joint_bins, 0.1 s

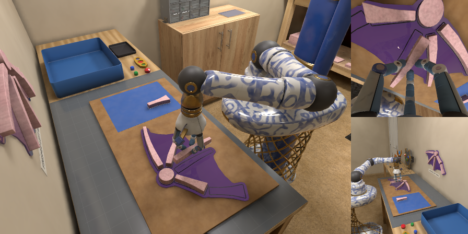R joints -81 82 -99 105 80 96 45, 454 218 68, 1 -1 -100, 34 -94 1, 20, tips 0 -17 147, 16 12 148, -14 10 147. Torso joints 466. Camera 631 689 624, -20 -73 -65, -95 30 -4

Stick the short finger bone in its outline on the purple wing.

127 128 129 128 129 127 131 10 128 128 128 128 128 128 128 128 128 128
